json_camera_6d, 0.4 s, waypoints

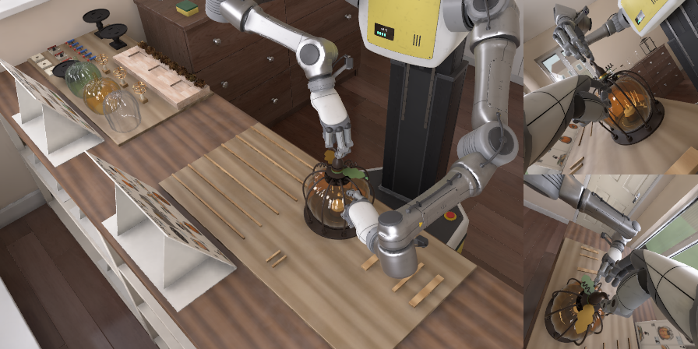R 189 -73 1293, 9 71 70, 27 66 -71, 36, tips 14 25 134, 26 77 135, 7 76 135, -11 44 70. L 238 115 1318, -14 22 97, 37 92 -15, 0, tips 27 -85 102, 31 -119 131, 5 -44 70, -11 -41 63. Base. Camera 1903, -10 -72 -69
{"right": {"position": [0.189, -0.073, 1.293], "rotation": [0.960, -0.249, 0.131, 0.267, 0.656, -0.706], "gripper": 0.036, "thumb": [0.014, 0.025, 0.134], "index": [0.026, 0.077, 0.135], "middle": [0.007, 0.076, 0.135], "ring": [-0.011, 0.044, 0.070]}, "left": {"position": [0.238, 0.115, 1.318], "rotation": [0.919, -0.337, 0.207, 0.371, 0.916, -0.154], "gripper": 0.000, "thumb": [0.027, -0.085, 0.102], "index": [0.031, -0.119, 0.131], "middle": [0.005, -0.044, 0.070], "ring": [-0.011, -0.041, 0.063]}, "base": [0.000, 0.000, 0.000]}

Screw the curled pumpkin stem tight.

{"right": {"position": [0.189, -0.072, 1.291], "rotation": [0.555, -0.611, 0.565, 0.827, 0.329, -0.456], "gripper": 0.036, "thumb": [0.014, 0.024, 0.134], "index": [0.026, 0.077, 0.135], "middle": [0.006, 0.076, 0.135], "ring": [-0.011, 0.044, 0.071]}, "left": {"position": [0.239, 0.119, 1.322], "rotation": [0.918, -0.336, 0.209, 0.374, 0.911, -0.177], "gripper": 0.000, "thumb": [0.027, -0.085, 0.103], "index": [0.030, -0.105, 0.134], "middle": [0.006, -0.043, 0.069], "ring": [-0.011, -0.041, 0.063]}, "base": [0.000, 0.000, 0.000]}
